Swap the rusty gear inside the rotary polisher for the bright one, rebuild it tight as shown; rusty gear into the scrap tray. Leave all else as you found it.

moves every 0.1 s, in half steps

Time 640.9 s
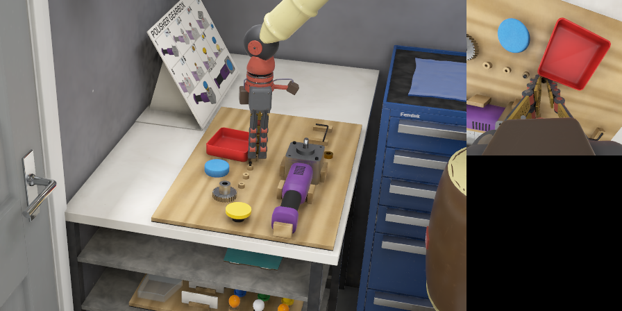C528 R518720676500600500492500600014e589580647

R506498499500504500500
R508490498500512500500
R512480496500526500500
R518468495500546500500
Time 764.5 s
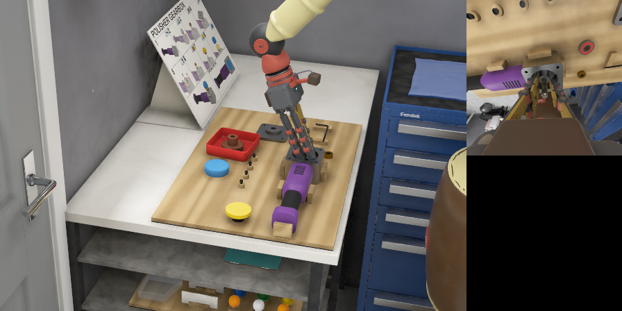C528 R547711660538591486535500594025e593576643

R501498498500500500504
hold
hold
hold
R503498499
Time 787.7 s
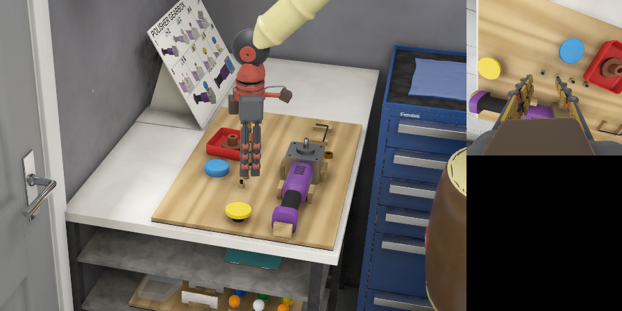C528 R511713644501600500489500599052e590576630

R493528496
R498512499499498502500
hold
hold
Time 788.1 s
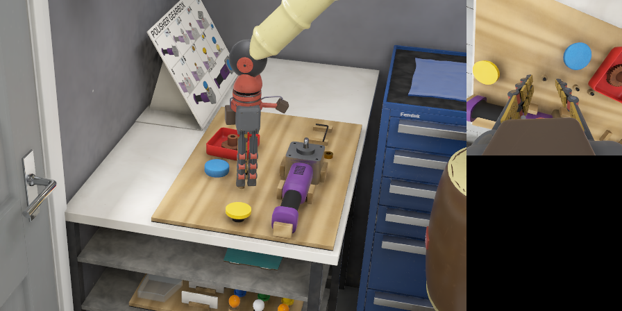C528 R510717643501600500487500599052e587579630

hold
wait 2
R503496502500500500462
hold
hold
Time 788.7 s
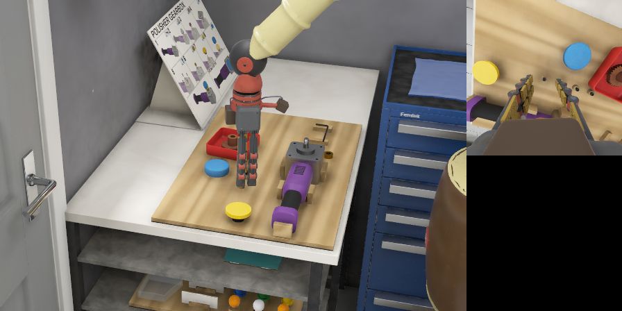C528 R510717644500600500487500599051e587578630

hold
hold
hold
hold
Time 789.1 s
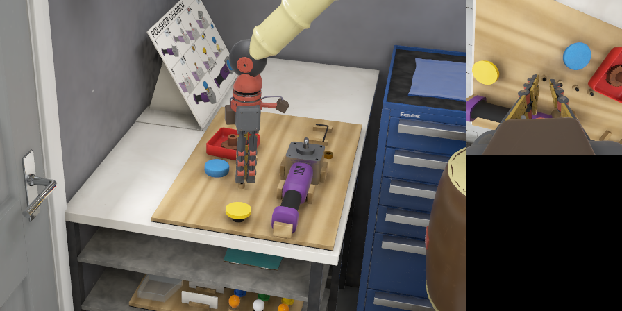C528 R510717644500600500487500599020e587578630

hold
hold
hold
R502504501
R502516501
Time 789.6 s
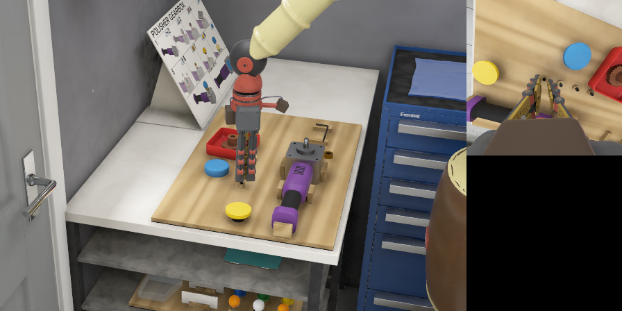C528 R510718644500600500487500599014e587579630

R503520502
hold
hold
hold
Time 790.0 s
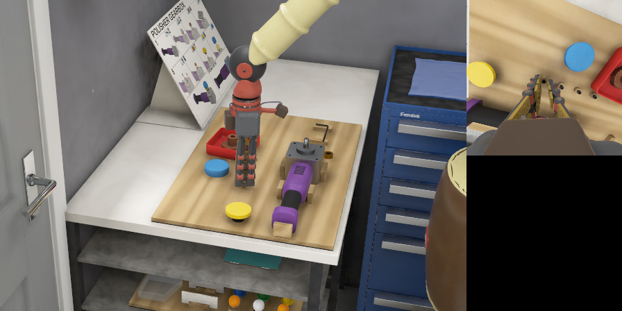C528 R510720644500600500487500599014e586580631

hold
R502498501
hold
hold
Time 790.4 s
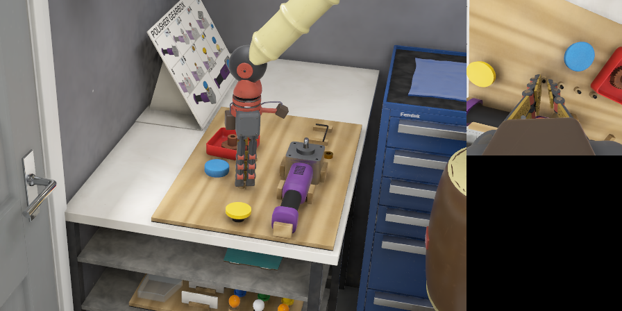C528 R510721644500600500487500599014e586580631

hold
R502496501500500500486
hold
hold
hold
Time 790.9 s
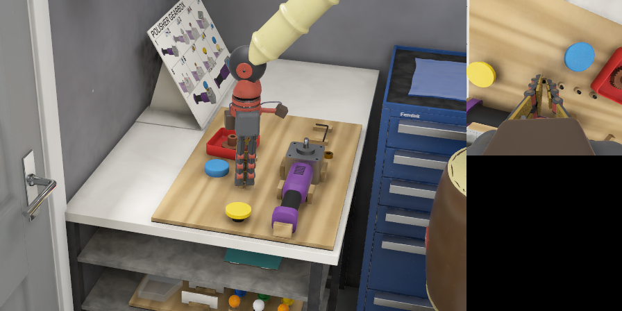C528 R510721644501600500487500599008e586580631

hold
hold
hold
hold
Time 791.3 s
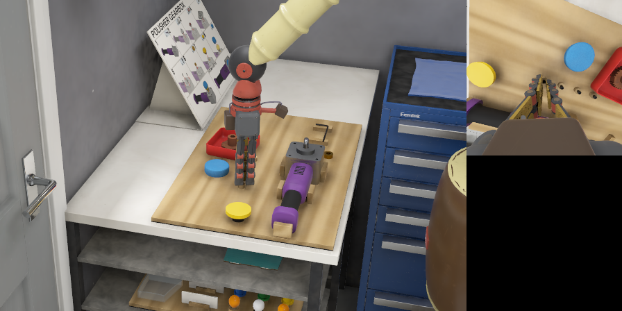C528 R510721644501600500487500599007e586580631

R503494502
R503488502
R503478502
R504466500
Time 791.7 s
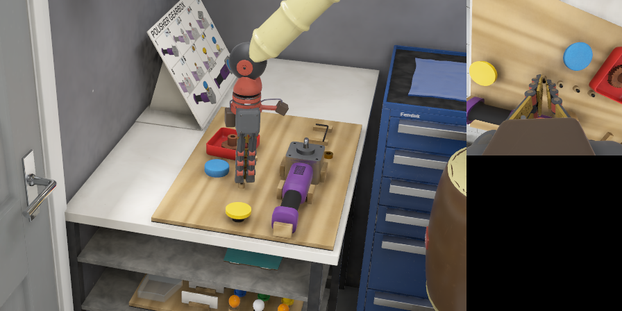C528 R510718644500600500487500599007e586579631

R512456503500498500500
R525446506500494500500
R544442509500490500500
R565440513500486500500
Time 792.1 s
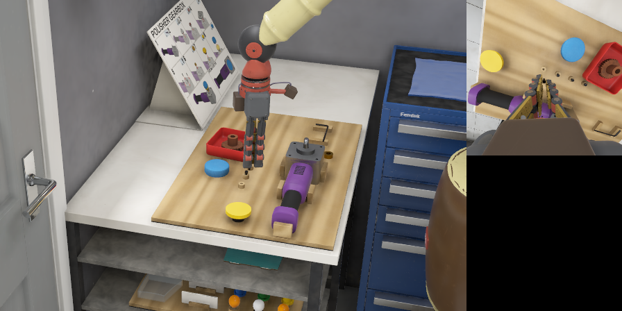C528 R516708645500600500482500598007e594573630

R587444515500480500500
R603448521500476500500
R610458520499476497500
R612470521499474497500
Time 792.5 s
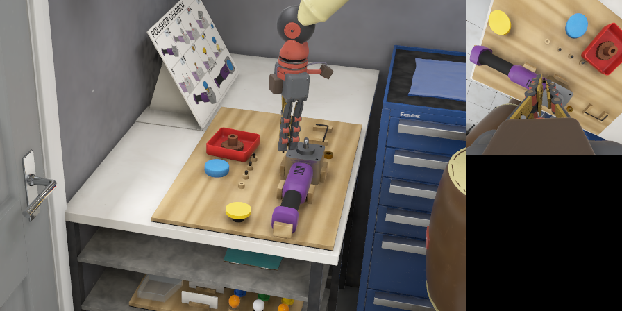C528 R536699648499600500467500594007e611562629

R601486519499476497500
R586498517501480498500
R565508513501486498500
R542512508501490498500
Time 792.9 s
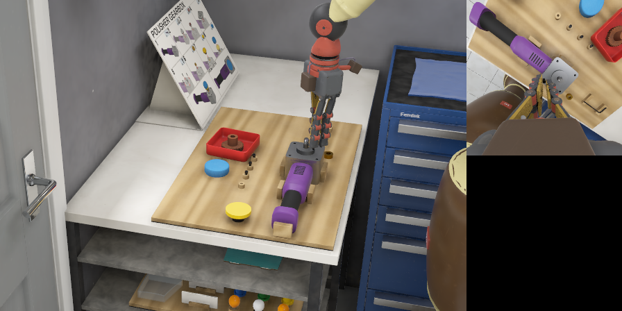C528 R552699651499600500455500589007e624557629

R524514503
R511510502501498498500
Re482500505
R502498501
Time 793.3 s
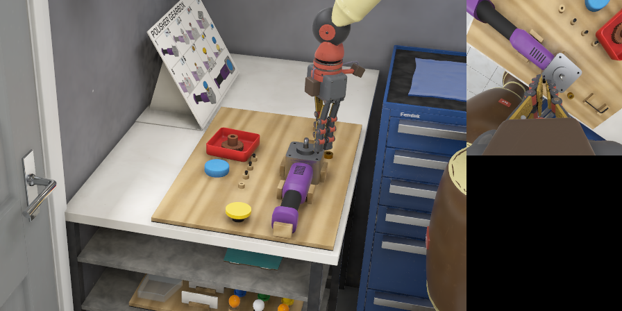C528 R554701652500600500453500588007e623557629

hold
hold
hold
hold
R503508499
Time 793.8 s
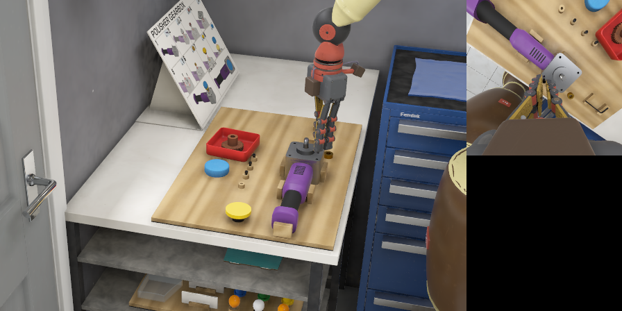C528 R554701652500600500453500588007e623557629

R503518499
R503518499
R500510500
R502504501
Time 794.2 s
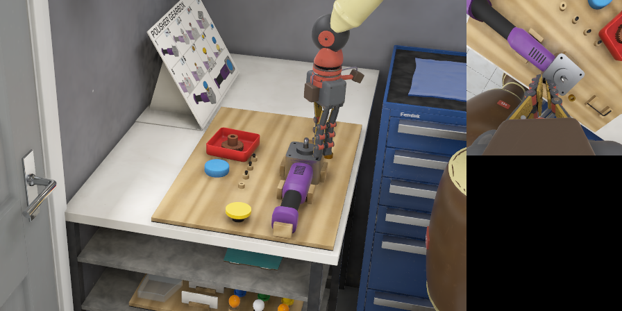C528 R554705652500600500453500588007e621559630

hold
hold
hold
R503504499
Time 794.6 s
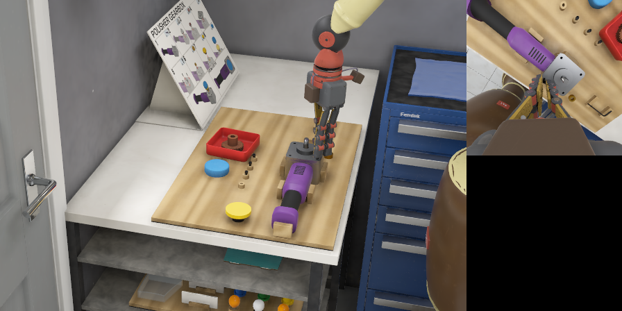C528 R554705652500600500453500588007e621559630

R503512499
hold
R502502501
R502500501
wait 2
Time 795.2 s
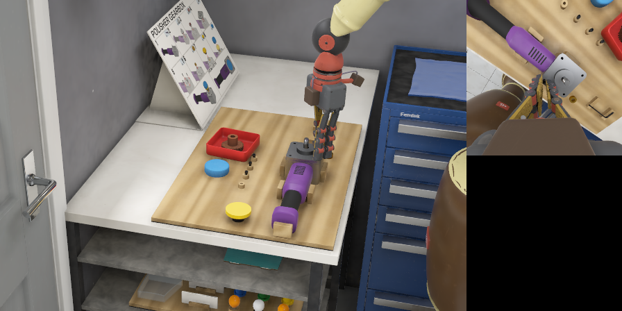C528 R554707651500600500453500588007e619559630

R502502501500480500500
R501502503500472500500
R503504499500516500500
R504504498500576500500
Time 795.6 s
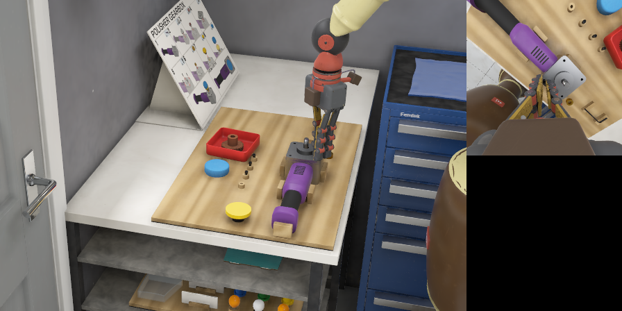C528 R554707652500600500449500586007e619560631

R504502493500612500500
R504498493500620500500
R504496493499620502500
R502496494499620502500
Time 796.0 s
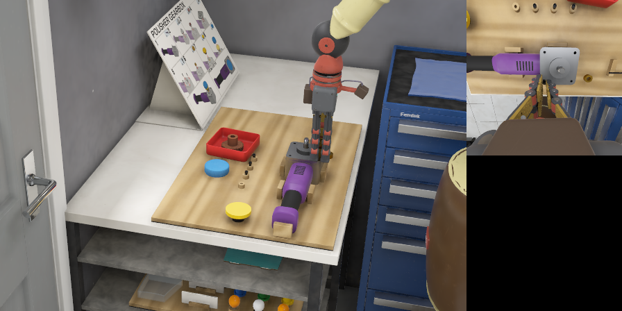C528 R554708650500600501527499596007e619560630

R500496496497620501500
R499496494498622499500
R498496496500620500500
R497496498500620500500
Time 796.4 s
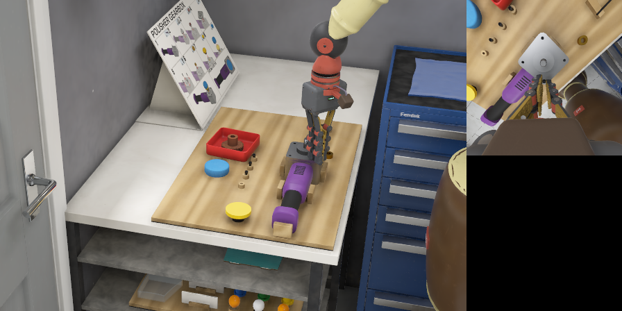C528 R553708649500600501590499544007e618560630

R496496500499620502500
R496496500499622502500
R496496502500620500500
R496496502500620500500
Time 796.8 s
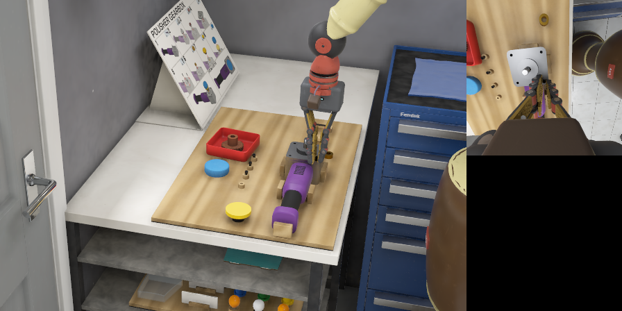C528 R552708649500600500593500463007e618560630

R497496505500620500500
R498496506500614500500
R500492504500574500500
R501490503500530500500
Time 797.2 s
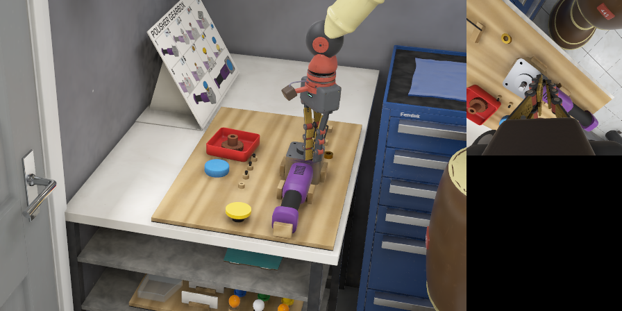C528 R551708650500600500545500410007e617560630

R502490501
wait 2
R502490501500500500510
R502490501502500501508
hold
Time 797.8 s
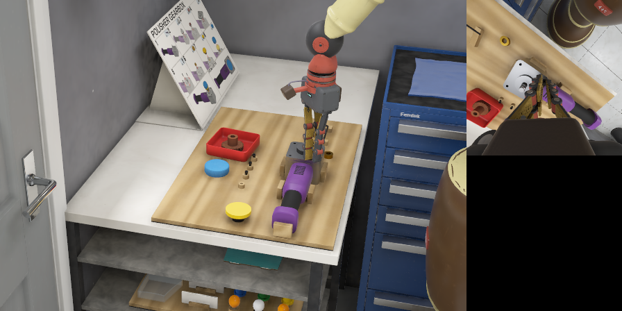C528 R551708650500600500543500409007e617560630

hold
hold
hold
R503502499498476499500
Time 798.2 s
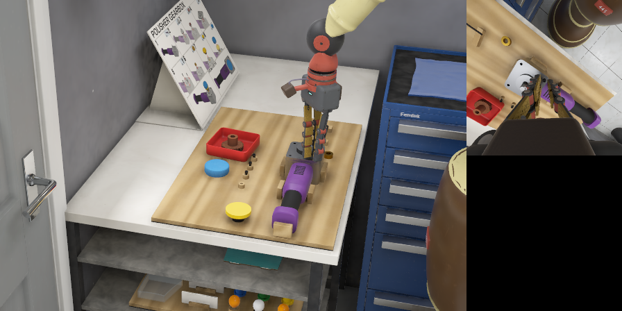C528 R551707650500600500543501410015e618560630

R507502497498432499500
R509502496500396500500
R509500496500382500500
R509498496500380500500
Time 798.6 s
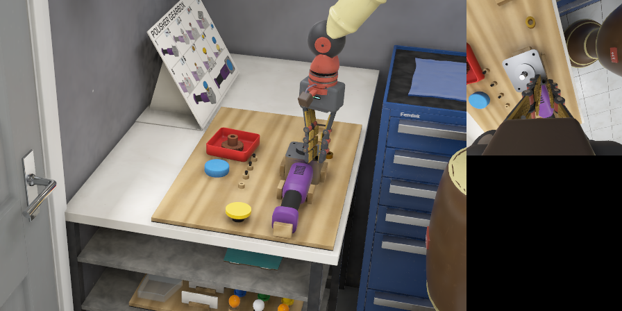C528 R552708649500600500592500460015e618560630

R508498498500380500500
R507498500500380500500
R508496503500380500500
R510496504500380500500
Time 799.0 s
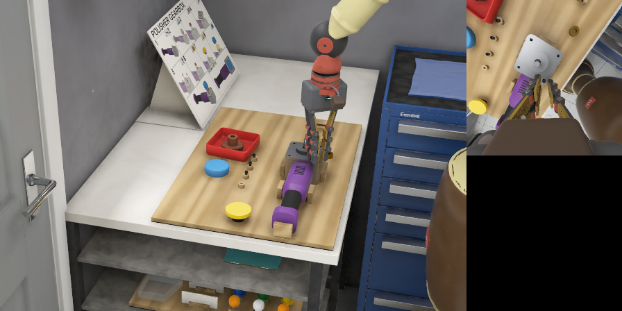C528 R553707649500600500591500541015e619560630

R508498505500380500500
R508498505500380500500
R506498506500380500500
R505498508500380500500
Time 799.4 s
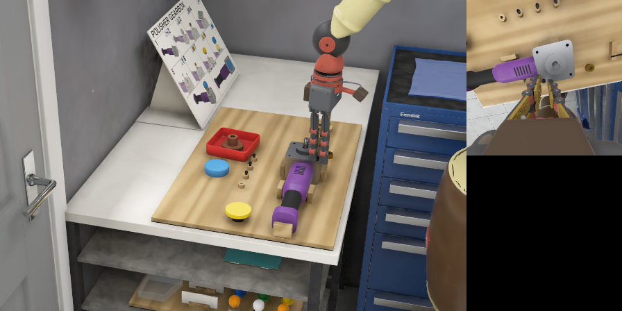C528 R554708650500600500530500595015e620560630

R503498507500380500500
R500496507500380500500
R500498507500380500500
R501498506500406500500
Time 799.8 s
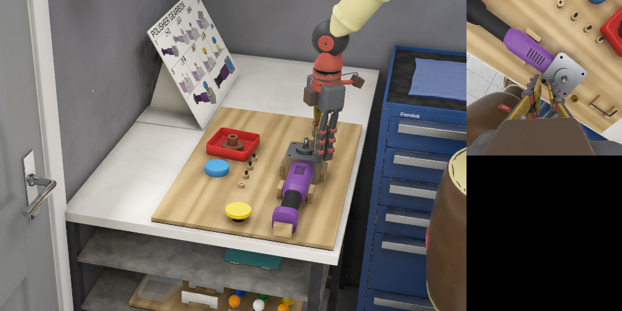C528 R554708652500600500450500586015e619560631

R501498503500450500500
hold
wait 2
R503498499500500500485
hold
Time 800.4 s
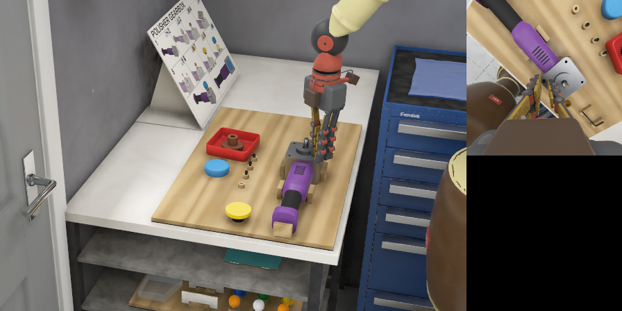C528 R554708652500600500439500579015e619560631

hold
hold
hold
R502496501
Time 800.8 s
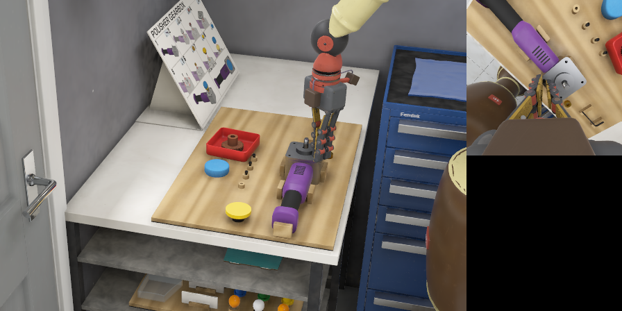C528 R554708652500600500439500579007e619560631

hold
hold
hold
hold
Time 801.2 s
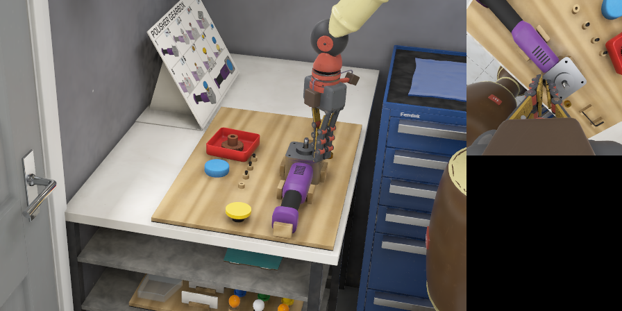C528 R554708652500600500439500579007e619560631

R503496499502526501500
R504496498502570501500
R503496495500604500500
R503496495499618502500
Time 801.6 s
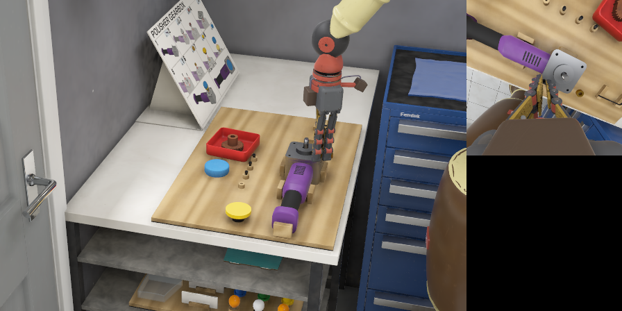C528 R554708651500600500486500599007e619560630

R502496494499620502500
R500496496499620502500
R499496494497620501500
R498496496499620502500
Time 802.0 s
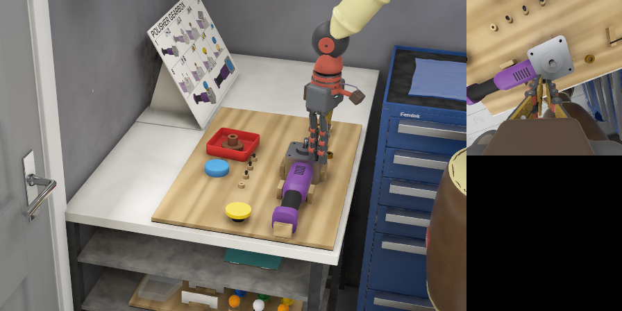C528 R553708650500600500564500576007e619560630

R497496498500620500500
R496496500500620500500
R496496500499620502500
R496496502499620502500
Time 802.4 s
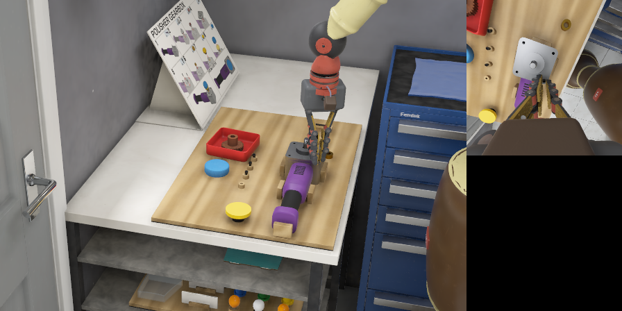C528 R552708649500600500600500503007e618560630

R496496502499620502500
R497496505500620500500
R497496505502620501500
R498496506502620501500
